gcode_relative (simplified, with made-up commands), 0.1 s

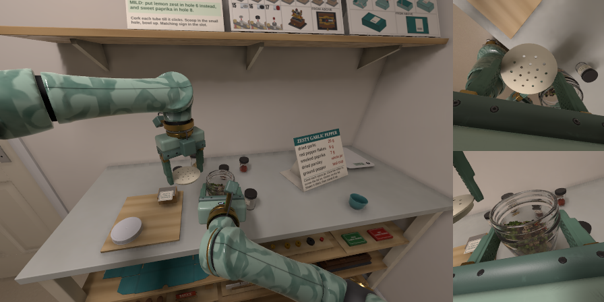R 549 -37 177, 99 -4 -15, -5 -100 -1, 84. L 554 59 234, 0 1 -100, 54 -84 0, 79. Base. Camera 171 -10 506, 87 -10 -48, -12 -99 0

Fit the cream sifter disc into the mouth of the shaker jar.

T1 G91 G1 X0.0 Y0.0 Z0.0 A0.0 B0.0 C0.0 S74.1
T2 G91 G1 X-1.4 Y-22.1 Z4.6 A0.1 B0.1 C-0.4 S69.1
